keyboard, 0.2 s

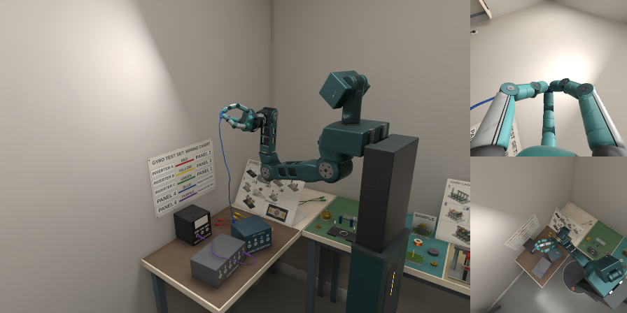R -53 205 1171, -87 -35 -35, -7 -61 79, 8, tips 0 -10 148, 10 6 149, -13 8 151. Base. Camera 867, -1 31 95, 100 4 0

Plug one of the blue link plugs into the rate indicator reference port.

> a13 s2 k5 l7 x8
